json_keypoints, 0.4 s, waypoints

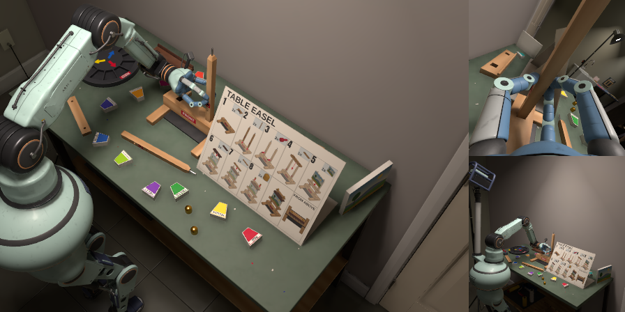R 533 -137 161, 3 -100 1, -99 -3 10, 12, tips 0 -21 146, 7 8 143, -7 8 142. Base. Camera -185 -900 1304, 43 39 -81, 67 -75 0
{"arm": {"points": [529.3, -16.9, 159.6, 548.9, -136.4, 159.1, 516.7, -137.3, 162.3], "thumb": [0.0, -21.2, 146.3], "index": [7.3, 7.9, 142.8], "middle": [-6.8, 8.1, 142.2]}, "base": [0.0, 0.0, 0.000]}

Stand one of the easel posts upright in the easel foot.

{"arm": {"points": [528.1, -16.6, 150.7, 541.5, -136.3, 150.8, 521.7, -136.9, 152.8], "thumb": [0.0, -3.3, 137.8], "index": [9.7, -4.9, 140.8], "middle": [-10.3, -4.4, 140.7]}, "base": [0.1, 0.0, 0.000]}
